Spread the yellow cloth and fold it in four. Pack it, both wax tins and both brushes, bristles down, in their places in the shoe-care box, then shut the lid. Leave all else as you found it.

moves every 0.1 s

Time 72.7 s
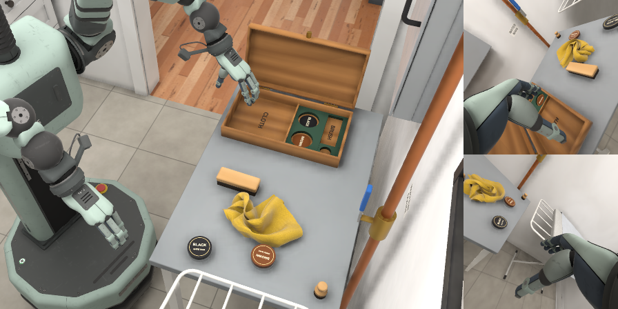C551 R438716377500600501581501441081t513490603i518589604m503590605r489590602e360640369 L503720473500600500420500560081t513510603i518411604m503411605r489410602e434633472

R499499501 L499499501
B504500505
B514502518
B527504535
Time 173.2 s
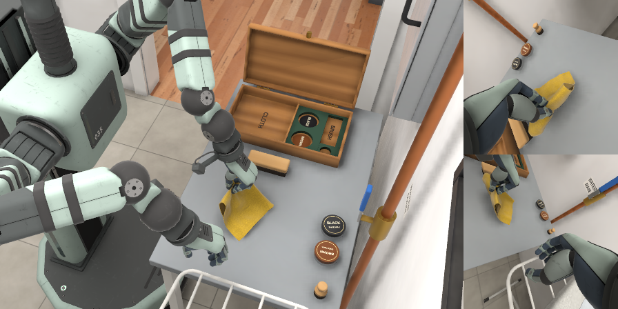C551 R486719363479598497597521516030t513518605i517561606m503561605r489561602e408655340 L502738415472595511410470532000t512470605i518458605m503456606r489462602e472643471

L507447512
L502455521500500501500
L494466535501500503500
L487477547501500504500
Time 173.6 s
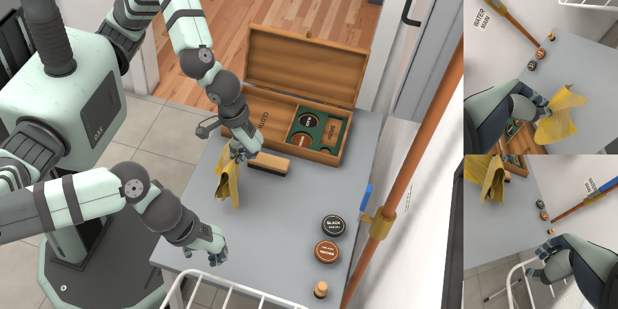C551 R486719363479598497597521516030t513518605i517561606m503561605r489561602e408655340 L504719423470595511411468532000t512470606i518458605m503456606r489462602e466634484

L483484554501500504500
L482487556501500504500e494494554
L482489556502500504500e504504559
L485491557502500504500e511514563
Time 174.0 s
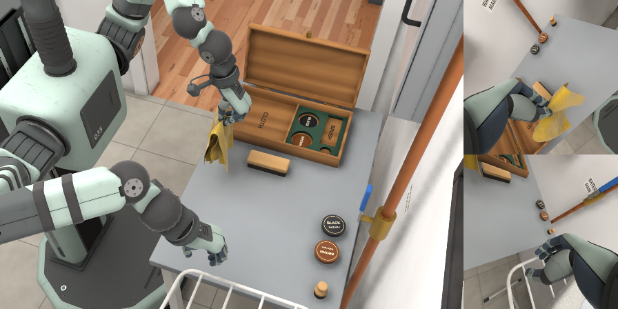C551 R486719363479598497597521516030t513518605i517561606m503561605r489561602e408655340 L496713446465593512412463531000t512470606i518458605m503456606r489462602e463631507

L490497558e515524563
L494502559e516532562
L497505560501500501500e509535559
L499507559e497532553
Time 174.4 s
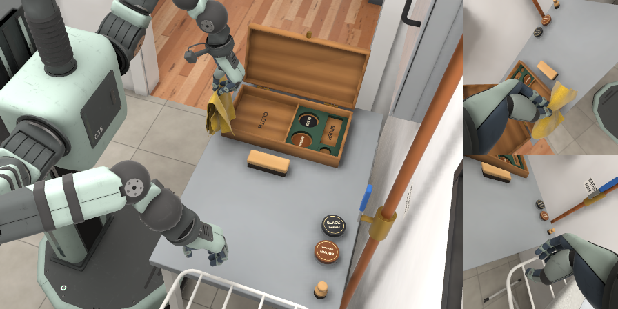C551 R486719363479598497597521516030t513518605i517561606m503561605r489561602e408655340 L494713471463592513413461531000t512470606i518458605m503456606r489462602e468643534

L502511553
L505514544
L509518531
L514522520
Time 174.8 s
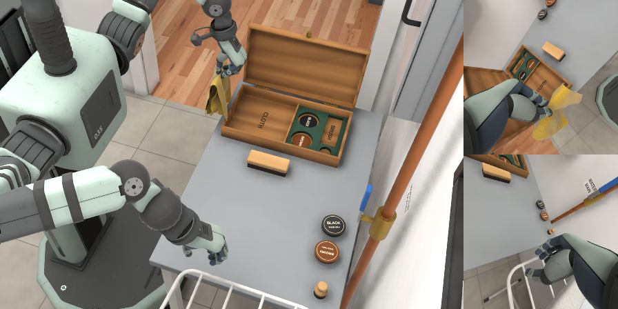C551 R486719364479598497597521516030t513518605i517561606m503561605r489561602e408655340 L496719490463592513413461531000t512470606i518458605m503456606r489462602e466655550

L519525509500500500500
L522525501
L525525495
L527525491
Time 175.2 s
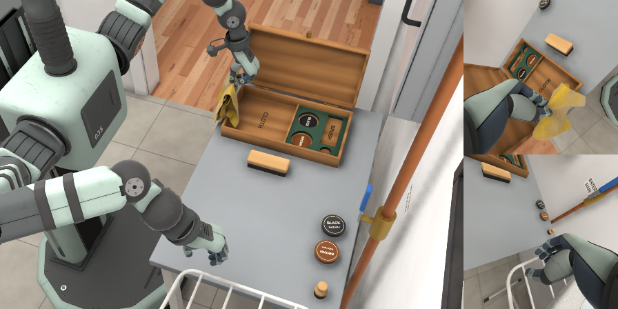C551 R486719363479598497597521516030t513518605i517561606m503561605r489561602e408655340 L506730492463592513413460530000t512470606i518458605m503456606r489462602e472659549

L528526490
L528525490
L527525490
L527525490
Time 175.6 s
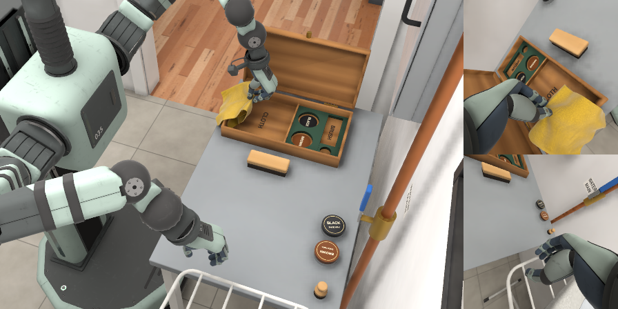C551 R486719363479598497597521516030t513518605i517561606m503561605r489561602e408655340 L518741487462592514413460530000t512470606i518458605m503456606r489462602e481660540

L526524491
L523522492
L520519493
L517516494
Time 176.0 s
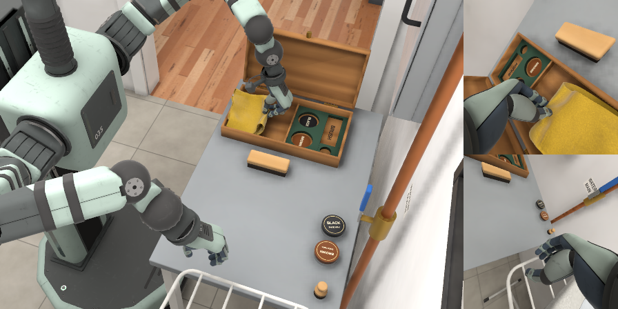C551 R486719363479598497597521516030t513518605i517561606m503561605r489561602e408655340 L528751484463592514413460530000t512470606i518458605m503456606r489462602e489664532

L512511496
L508507497
L503503499
hold
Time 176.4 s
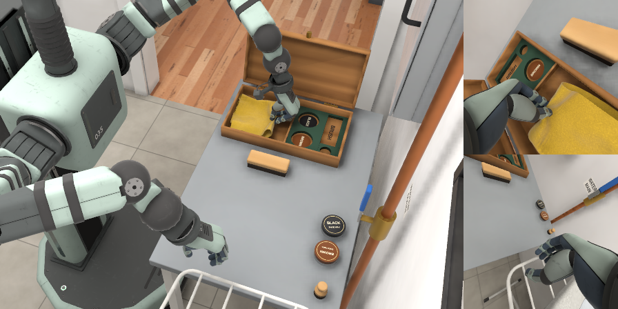C551 R486719363479598497597521516030t513518605i517561606m503561605r489561602e408655340 L533755482463592513413460530000t512470606i518458605m503456606r489462602e491665529

hold
hold
L501499500499501498500
L503499501499501496500
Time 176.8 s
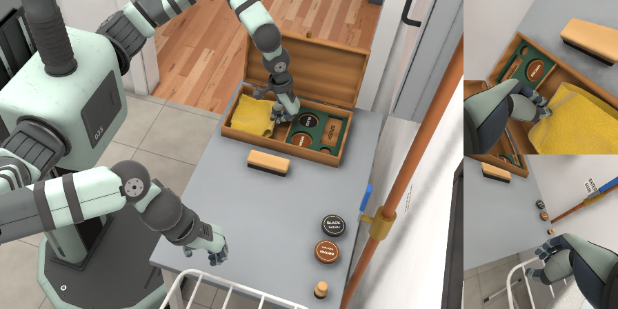C551 R486719363479598497597521516030t513518605i517561606m503561605r489561602e408655340 L533754482465593513413462531000t512470606i518458605m503456606r489462602e491666530

L504499502498500494500
L505498502497499494500
L505498501498500494500
L504499501499500495500
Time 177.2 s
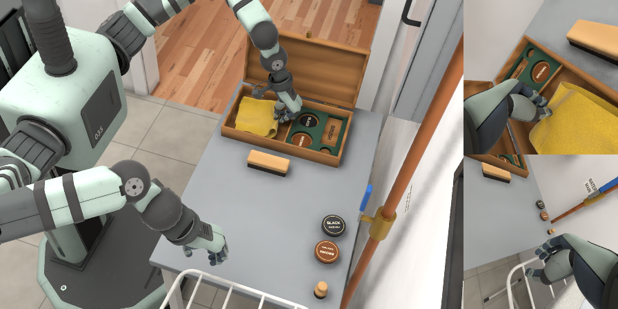C551 R486719363479598497597521516030t513518605i517561606m503561605r489561602e408655340 L536754483472596510410471532000t512470606i518458605m503456606r489462602e490666533

hold
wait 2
L498499501t502487496i500505498m501503498r500498501
L497498501t502495498i500497500m500497499r500492501
L497498501t501505499i500490500m500490499r499487501
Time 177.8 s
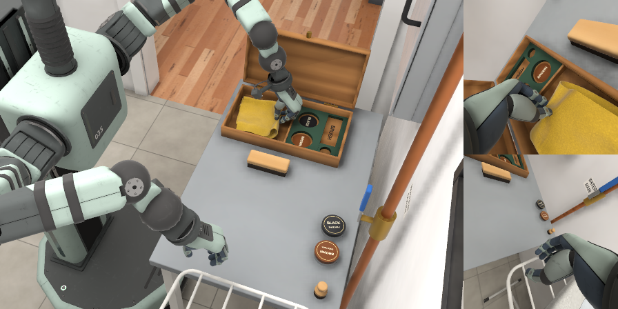C551 R486719363479598497596521516030t513518605i517561606m503561605r489561602e408655340 L536754483474596510409472532001t512469605i518457606m503455606r489460602e489666533

L496497501t501509499i500488499m500488499r500487500
L497493501t500510500i500488500
L497487501t500506500i500493500r501492499
L497480501t500502500
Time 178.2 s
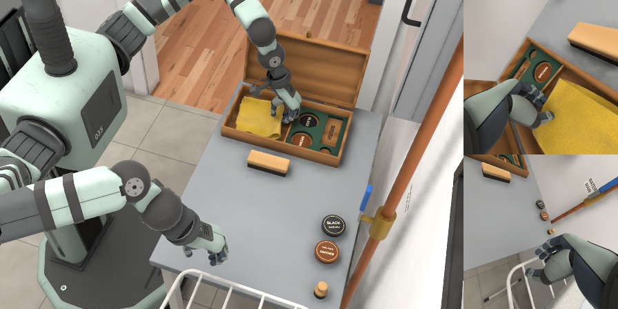C551 R486719363479598497596521516030t513518605i517561606m503561605r489561602e408655340 L535751483474596510409472532021t513478604i518444605m503444605r489446602e488665534

L497475501
L497477501r500499500
L497483501
L498491500
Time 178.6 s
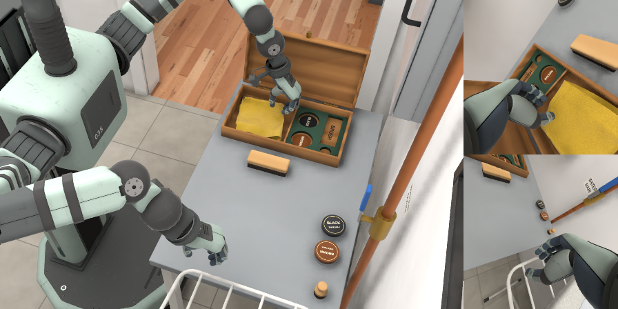C551 R486719363479598497597521516030t513518605i517561606m503561605r489561602e408655340 L534743484474596510409472532022t513478604i518443605m503443605r490443602e485661536

hold
hold
hold
B500499500
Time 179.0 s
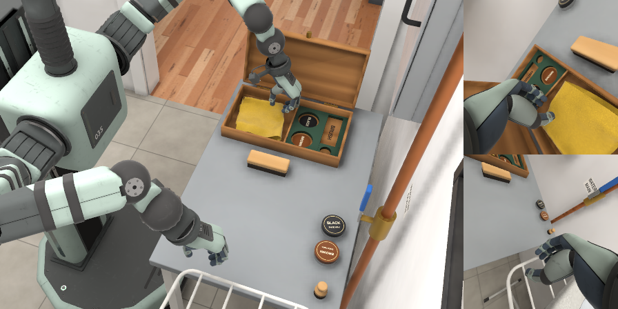C551 R486719363479598497596521516030t513518605i517561606m503561605r489561602e408655340 L534742484474596510409472532022t513478604i518443605m503443605r490443602e485661535

B503491500
B508477500
B513462499
B516456499
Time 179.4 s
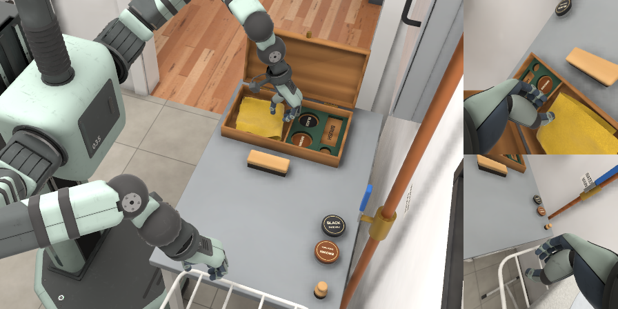C551 R486719352479598497596521516030t513518605i517561606m503561605r489561602e408655331 L534742472473596510410472532022t513478604i518443605m503443605r490443602e485661526

B515459499
B511470499
hold
hold
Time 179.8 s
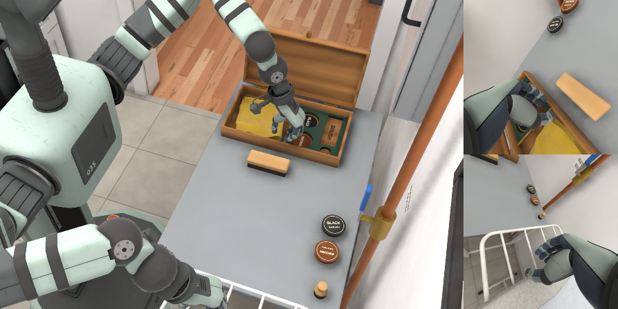C551 R485719339479598498597521515030t513518605i517561606m503561605r489561602e407655317 L534742459474596511410472532022t513478604i518443605m503443605r490443602e485661512

hold
hold
hold
hold
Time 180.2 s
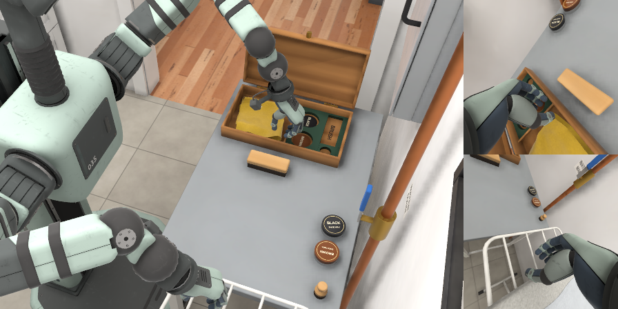C551 R486719341479598497597521515030t513518605i517561606m503561605r489561602e408655318 L534742461474596510410472532022t513478604i518443605m503443605r490443602e485661513

hold
hold
L499499502
hold
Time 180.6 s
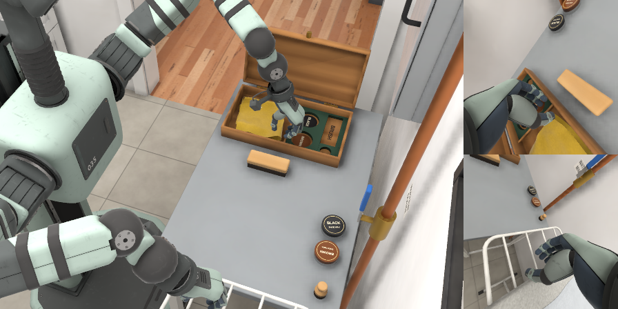C551 R485719341479598497597521515030t513518605i517561606m503561605r489561602e407655318 L534742461474596510410472532022t513478604i518443605m503443605r490443602e485661513

hold
L502499492500500499500t500504500i500496500m500496500r500496500
L507499482499500497500t500507500i500493500m500493500r500493500
L513500469498500495500t500510500i500490500m500490500r500490500
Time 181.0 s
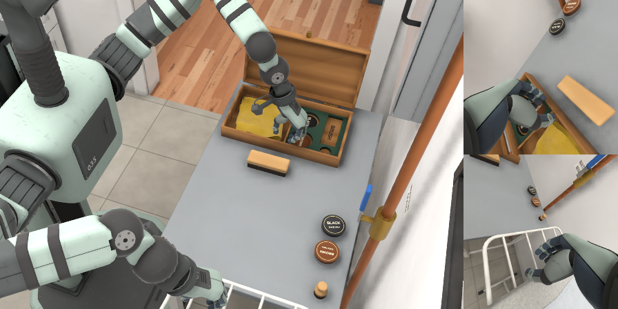C551 R485719341479598497597521515030t513518605i517561606m503561605r489561602e408655318 L536742456476597509409474532032t513483604i518438605m503438605r490438602e486660510

L518499458498500494500t500511500i500489500m500489500r500489500
L521499450498500493500t500512500i500489500m500489500r500489500
L523499447497500492500t500512500i500489500m500489500r500489500
L523499447497500492500t500512500i500489500m500489500r500489500
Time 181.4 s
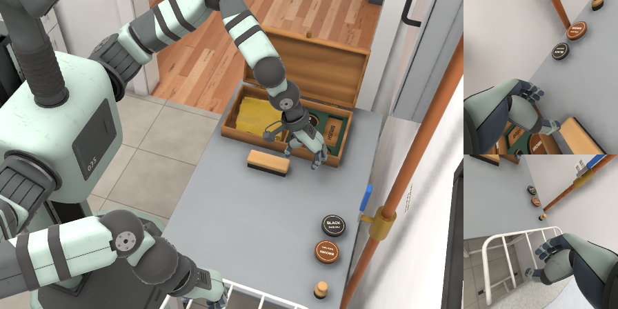C551 R486719341479598497597521515030t513518605i517561606m503561605r489561602e408655318 L546742435486599506407485533060t513497605i518424606m503424605r490424602e493659493

L522499447497500492500t500510500i500491500m500490500r500490500
L522499447497500492500i500494500
L523500447496500492500
L522503450497500493500
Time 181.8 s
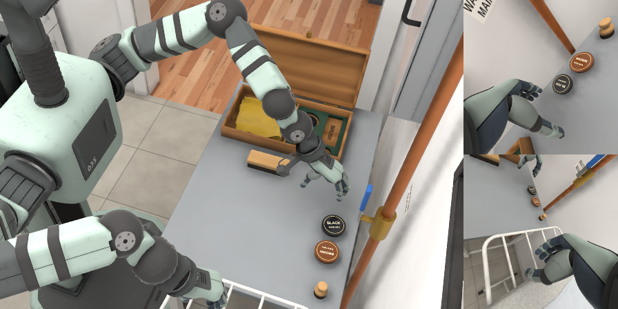C551 R485719341479598497597521515030t513518605i517561606m503561605r489561602e407655318 L556742412496600501406496533076t512505605i518416606m503416605r489416602e497663473

L519506454498501495500
L514508466499501497500
L509507479499500498500
L504504491
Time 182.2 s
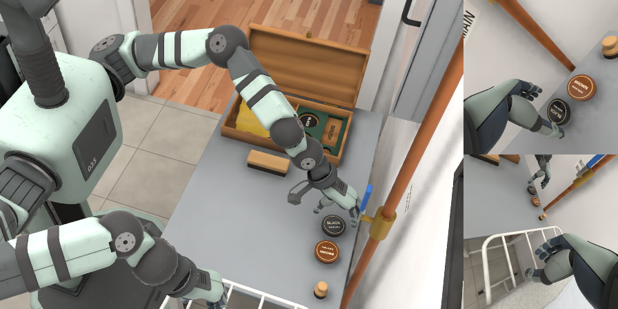C551 R485719341479598497597521515030t513518605i517561606m503561605r489561602e407655318 L561745398500600500406500534076t513505605i518416606m503416605r490416602e497670458

hold
hold
hold
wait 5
L500499502
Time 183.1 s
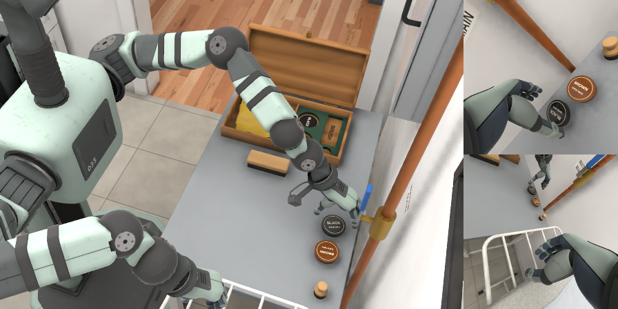C551 R485719341479598497597521515030t513518605i517561606m503561605r489561602e407655318 L562745398500600500406500533076t513505605i518416606m503416605r489416602e497670457

hold
hold
hold
L499505501t500497500i500503500m500504500r500503500
L500511502t500495501i500502500m500502500
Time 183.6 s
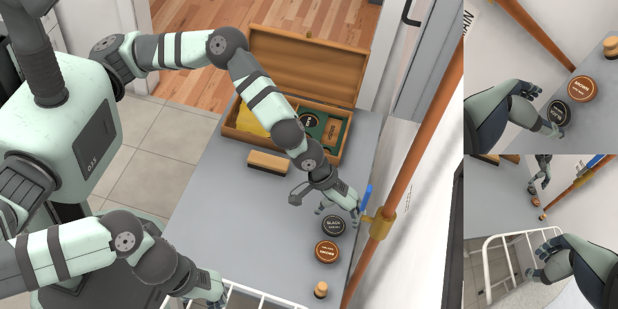C551 R485719341479598497597521515030t513518605i517561606m503561605r489561602e407655318 L562746398500600500406500533075t513504605i518417606m503417605r490417602e497671457

L501519503t500482501i499509501m500506500
L501523503t500499500i500501500m500501500
L501521502t500493500i500504500m500503500
L500515502t500508499i500497499m500499500e504514500
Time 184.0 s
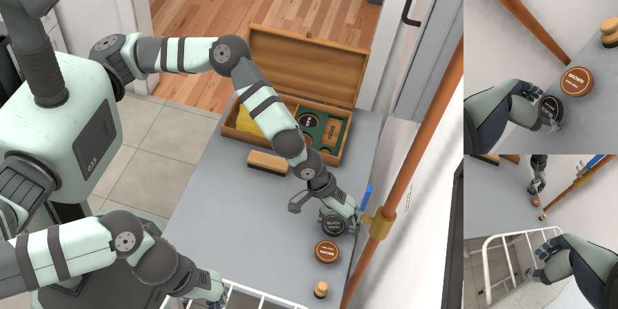C551 R485719341479598497597521515030t513518605i517561606m503561605r489561602e407655318 L563755399500600500406500533062t513496606i518422606m503421605r490419602e499676456

L500507501
Lt500506499
L499499501i500499500
hold
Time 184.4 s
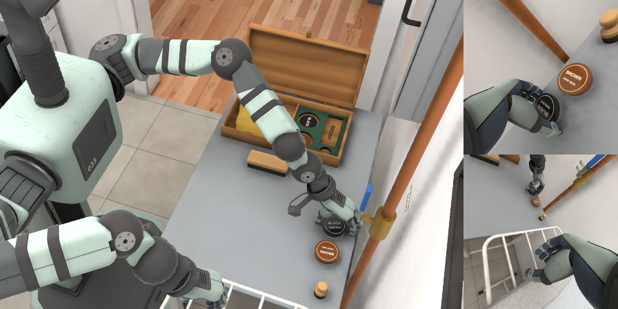C551 R485719341479598497597521515030t513518605i517561606m503561605r489561602e407655318 L563757399500600500406500533069t512501605i517420605m503420605r490419602e500678457

Lt500499500i500502500m500502500r500502500
Lt500496500i500505500m500505500r500505500
Lt500496500m500505500r500505500
Lt500496500i500505500m500505500r500505500
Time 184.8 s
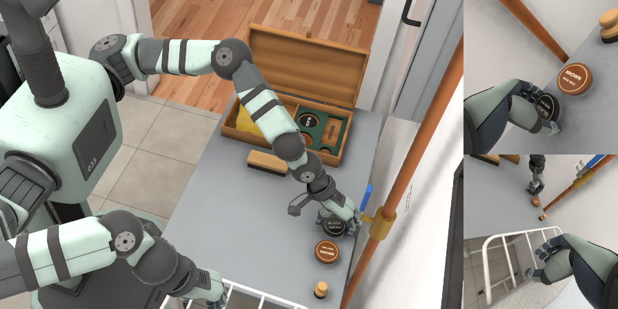C551 R485719341479598497597521515030t513518605i517561606m503561605r489561602e407655318 L563757399500600500406500533061t513498605i517424605m503425605r490424602e500678457

Lt500496500i500505500m500505500r500505500
Lt500496500i500505500m500505500r500505500
Lt500496500i500505500m500505500r500505500
Lt500496500i500505500m500505500r500505500
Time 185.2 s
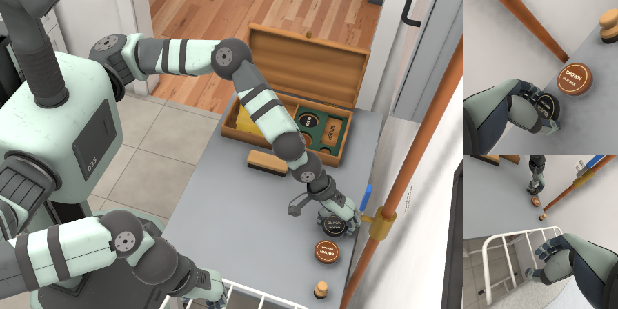C551 R485719341479598497597521515030t513518605i517561606m503561605r489561602e407655318 L563757399500600500406500533053t513495605i517429605m503430605r490430602e500678457

Lt500498500i500501500m500501500r500505500
Lt500491500i500504500m500501500
Lt501483499i500507499m500503499
Lt501481498i500509499m500505499
L499499501t501482498i500511499m500507499r500501500
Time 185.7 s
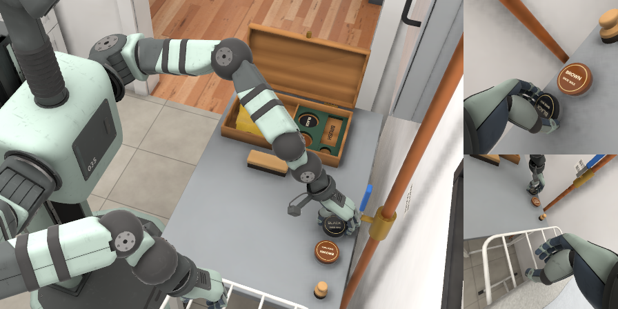C551 R485719341479598497597521515030t513518605i517561606m503561605r489561602e407655318 L563757399500600500406500533050t513492605i518430605m503429605r490434602e500678457

L499495501m500508499r500503500
L499489502
L499479505r500502500
L499471508
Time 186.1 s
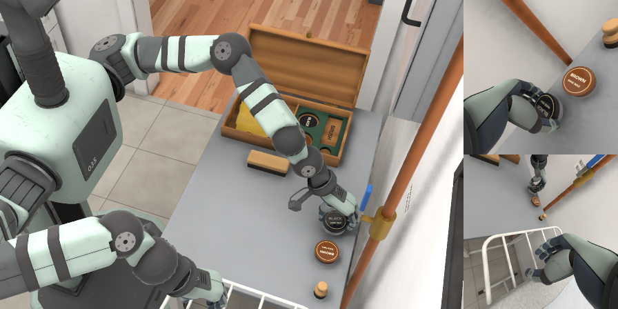C551 R485719341479598497597521515030t513518605i517561606m503561605r489561602e407655318 L563751400500600500406500533050t513493605i518430605m503430605r490435602e499675458

L498467514500499500500
L497468522500498500500
L497476535500495500500
L496485547500492500500
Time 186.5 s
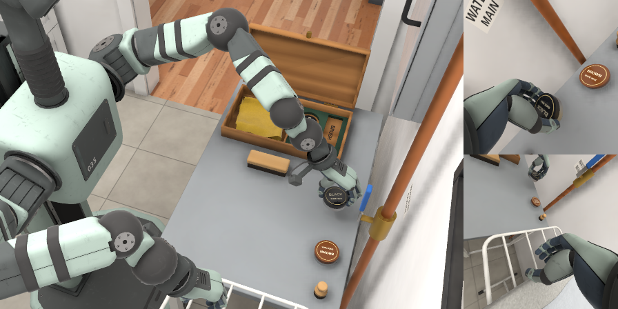C551 R485719341479598497597521516030t513518605i517561606m503561605r489561602e407655318 L562740411500600500404500529050t513493605i518430605m503430605r490435602e497666467

L495494556500490500500
L495497560500489500500e498494544
L495499562500488500500
L495499562500488500500
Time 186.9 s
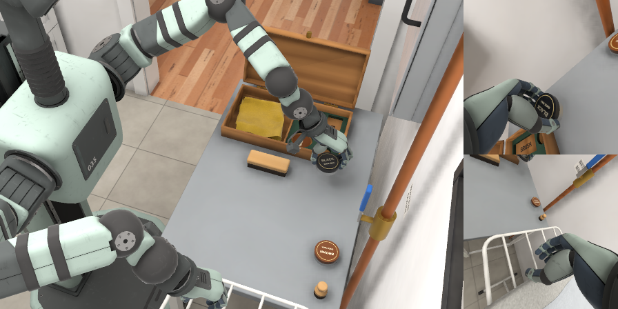C551 R485719341479598497597521515030t513518605i517561606m503561605r489561602e407655318 L560739436501600500401501512050t513493605i518430605m503430605r490435602e496662485

L494499562500488501500
L494499562500488501500
L494499561500488500500
L494499561500488500500
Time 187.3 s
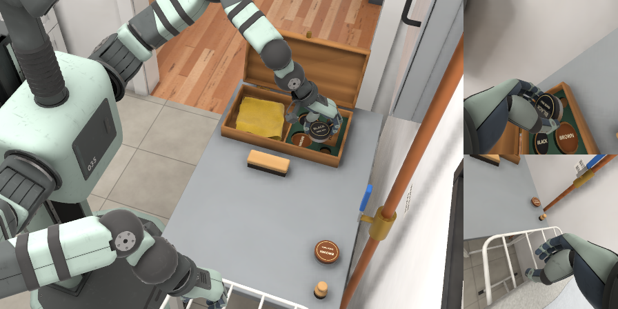C551 R485719341479598497597521515030t513518605i517561606m503561605r489561602e407655318 L558739462500600500400500495050t513493605i518430605m503430605r490435602e491661503

L495500558500488500500e486508535
L495502555501489500500t499482498i499511499m501507499r500502500e487511532
L496509542501492500500
L497514528500494500500
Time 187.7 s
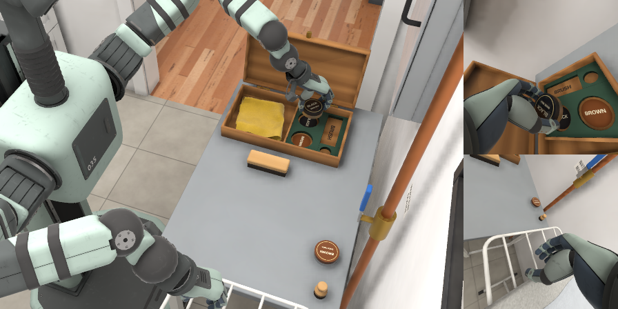C551 R485719341479598497597521515030t513518605i517561606m503561605r489561602e407655318 L557742483500600500402500481050t512493605i517430605m504430605r489436602e485665517

L498515513
L499512504
L499507500
hold
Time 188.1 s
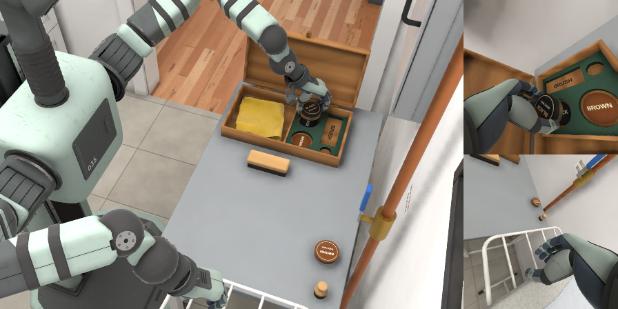C551 R486719341479598497597521515030t513518605i517561606m503561605r489561602e408655318 L556746485500600500402500479050t512493605i517430605m504430605r489436602e485668519

hold
hold
hold
Lt501482498
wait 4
L499499499
hold
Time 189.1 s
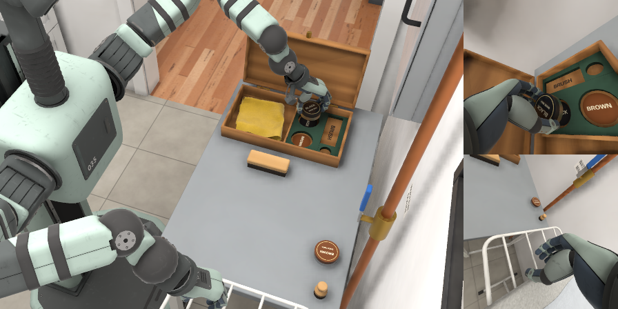C551 R485719341479598497597521515030t513518605i517561606m503561605r489561602e408655318 L557746485500600500402500479050t512493605i517430605m504430605r489436602e485668519

L499499499
hold
hold
L498502500501500500500
L498506500502500501500
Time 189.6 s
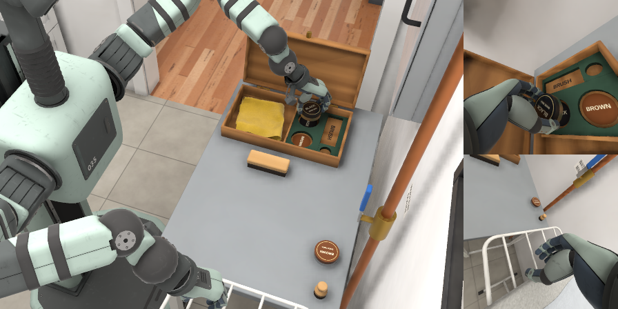C551 R485719341479598497597521515030t513518605i517561606m503561605r489561602e408655318 L556746485500600500402500479050t512493605i517430605m504430605r489436602e485668519

L498510500503500501500
L499512500
L499511500501500500500
L498509500
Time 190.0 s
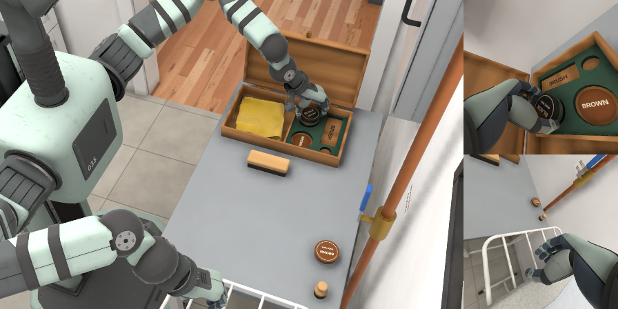C551 R486719341479598497597521515030t513518605i517561606m503561605r489561602e408655318 L556751485499600503402500479050t512493605i517430605m504430605r489436602e487669516

L498506500
L499504500t502482498m500507499r501502499
L499502500
hold
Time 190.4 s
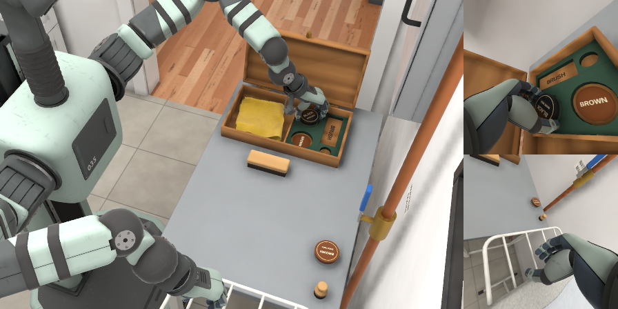C551 R485719341479598497597521515030t513518605i517561606m503561605r489561602e408655318 L556753485499600503402500479050t513493605i517430605m503430605r490436602e488669516

L499500500
hold
Lt500486499i500508499m500505499r500501500
Lt500495500i500503500m500502500
L499498500t500501500i500499500m500499500r500499500
hold
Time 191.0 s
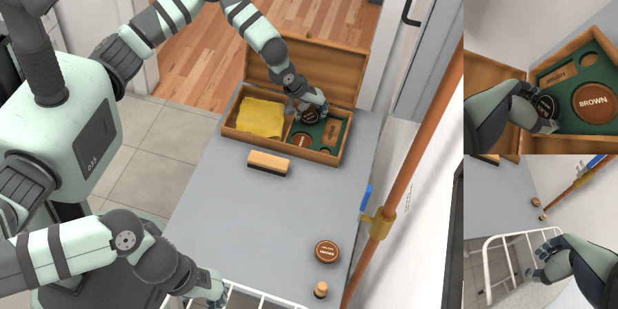C551 R485719341479598497597521515030t513518605i517561606m503561605r489561602e407655318 L556754485499600503402500479052t513494605i518430605m503429605r490436602e488670516

L499497500i500499500m500499500r500499500
L499493500t500501500i500499500m500499500r500498500
L499488499t500503500i500497500m500497500r500497500
L499482496t500505500i500494500m500494500r500492500
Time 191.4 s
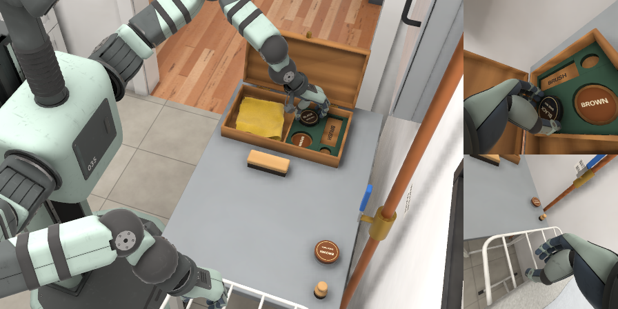C551 R485719341479598497597521515030t513518605i517561606m503561605r489561602e407655318 L556751485499600503402500479055t513496605i518428605m503428605r490434602e487668516

L499477490500501500500t500503500r500489500
L499477478500505500500r500490500
L499481465500511500500t499500500
L499489453500518500500
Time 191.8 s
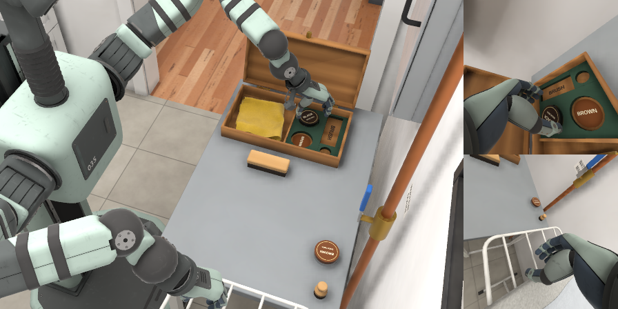C551 R485719341479598497597521515030t513518605i517561606m503561605r489561602e408655318 L556743476499600503401500487063t513499605i518423605m503423605r490422602e487663512

L499495445500524500500e510498481
L498499442499527501500e511501480
L498499440499528501500e512502477
L499499440499528500500
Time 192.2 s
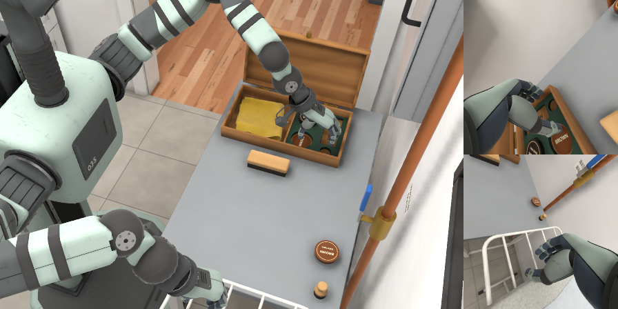C551 R485719341479598497597521515030t513518605i517561606m503561605r489561602e408655318 L556741452499600503403499524063t512499605i518423605m503423605r490422602e491663504

L499499439499528500500
L499500439498528500500
L498500440498528501500
L499499441499528501500
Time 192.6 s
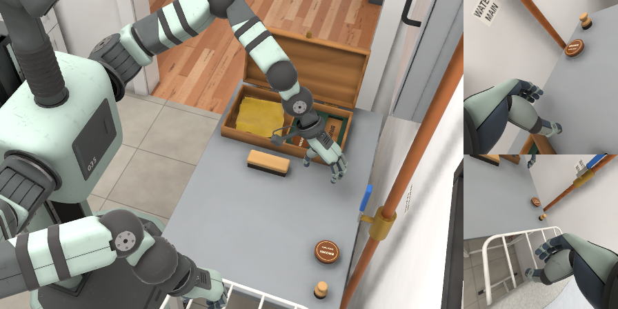C551 R485719341479598497597521515030t513518605i517561606m503561605r489561602e407655318 L555742425500600502421499561063t512499605i518423605m503423605r490422602e496664490

L499499440499528500500
L499499440499528500500
L499500441498527500500
L499503444498522500500
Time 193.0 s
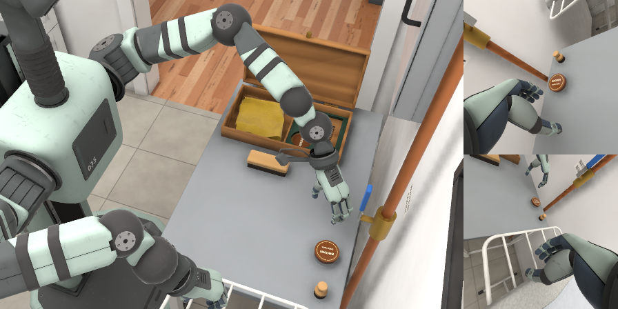C551 R485719341479598497597521515030t513518605i517561606m503561605r489561602e407655318 L555742400500600501452499588063t512499605i518423605m503423605r490422602e500669471

L499506450499517500500
L499507462500510500500
L499507476499504499500
L499504490499501499500
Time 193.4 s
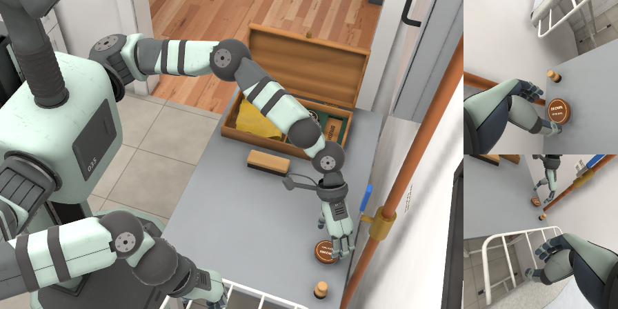C551 R485719340479598497597521515030t513518605i517561606m503561605r489561602e407655318 L555745382500600500468500595063t512499605i518423605m503423605r490422602e499678455

hold
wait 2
L499499501
hold
hold
